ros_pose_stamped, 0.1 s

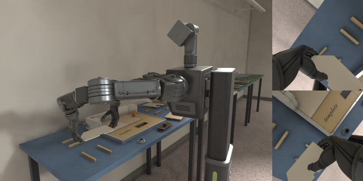R 485 174 122, 23 77 -60, -17 -57 -80, 61, tips 13 3 105, 18 77 106, 4 77 106, -10 77 102, -23 78 91. L 503 324 121, -24 -76 -61, -17 -58 80, 62, tips 13 -2 105, 17 -77 106, 3 -76 106, -11 -77 102, -23 -78 90. Base. Camera -227 1002 527, 51 -84 -19, -86 -51 -2
right_pose: {position: {x: 0.4847, y: 0.1742, z: 0.1224}, orientation: {x: -0.884, y: 0.130, z: -0.064, w: 0.444}}
right_gripper: {position: 0.0615}
right_thumb: {thumb_x: 0.0127, thumb_y: 0.0026, thumb_z: 0.1049}
right_index: {index_x: 0.0177, index_y: 0.0765, index_z: 0.1055}
right_middle: {middle_x: 0.0036, middle_y: 0.0769, middle_z: 0.1056}
right_ring: {ring_x: -0.0102, ring_y: 0.0771, ring_z: 0.1020}
right_little: {little_x: -0.0229, little_y: 0.0778, little_z: 0.0907}
left_pose: {position: {x: 0.5029, y: 0.3242, z: 0.1210}, orientation: {x: 0.887, y: -0.130, z: -0.070, w: 0.439}}
left_gripper: {position: 0.0624}
left_thumb: {thumb_x: 0.0127, thumb_y: -0.0019, thumb_z: 0.1048}
left_index: {index_x: 0.0175, index_y: -0.0773, index_z: 0.1059}
left_middle: {middle_x: 0.0035, middle_y: -0.0764, middle_z: 0.1057}
left_ring: {ring_x: -0.0107, ring_y: -0.0774, ring_z: 0.1019}
left_little: {little_x: -0.0234, little_y: -0.0784, little_z: 0.0905}
base: {forward: 0.0000, left: 0.0000, turn_left: 0.000}

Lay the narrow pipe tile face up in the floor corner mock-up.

right_pose: {position: {x: 0.4424, y: 0.1213, z: 0.1336}, orientation: {x: -0.861, y: 0.242, z: -0.115, w: 0.432}}
right_gripper: {position: 0.0610}
right_thumb: {thumb_x: 0.0128, thumb_y: 0.0023, thumb_z: 0.1050}
right_index: {index_x: 0.0177, index_y: 0.0755, index_z: 0.1056}
right_middle: {middle_x: 0.0036, middle_y: 0.0772, middle_z: 0.1056}
right_ring: {ring_x: -0.0110, ring_y: 0.0763, ring_z: 0.1020}
right_little: {little_x: -0.0230, little_y: 0.0787, little_z: 0.0907}
left_pose: {position: {x: 0.4983, y: 0.2621, z: 0.1342}, orientation: {x: 0.863, y: -0.239, z: -0.129, w: 0.427}}
left_gripper: {position: 0.0622}
left_thumb: {thumb_x: 0.0128, thumb_y: -0.0019, thumb_z: 0.1048}
left_index: {index_x: 0.0183, index_y: -0.0760, index_z: 0.1054}
left_middle: {middle_x: 0.0034, middle_y: -0.0762, middle_z: 0.1057}
left_ring: {ring_x: -0.0097, ring_y: -0.0754, ring_z: 0.1029}
left_little: {little_x: -0.0226, little_y: -0.0783, little_z: 0.0905}
base: {forward: -0.0001, left: 0.0000, turn_left: 0.000}
